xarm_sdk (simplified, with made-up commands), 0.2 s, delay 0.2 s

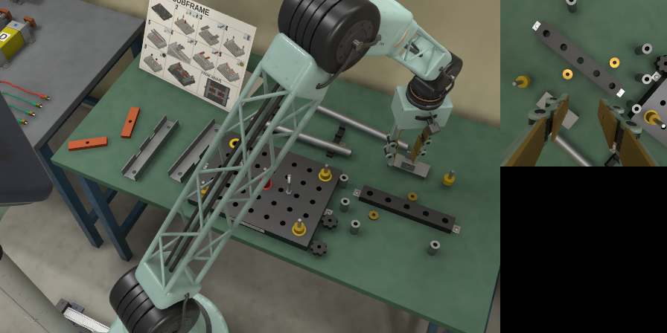R 575 -547 165, 0 2 -100, -20 98 2, 54. Base. Camera -335 -282 1368, 57 10 -82, 12 -99 -4
arm.set_servo_cartesian([575.0, -547.1, 164.8, 178.9, 0.1, -168.7])
arm.set_gripper_position(260)
base.move(0.0, 0.0, 0.0)

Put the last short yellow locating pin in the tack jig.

arm.set_servo_cartesian([591.1, -649.6, 154.2, 180.2, 0.1, -168.7])
base.move(0.1, 0.1, 0.0)
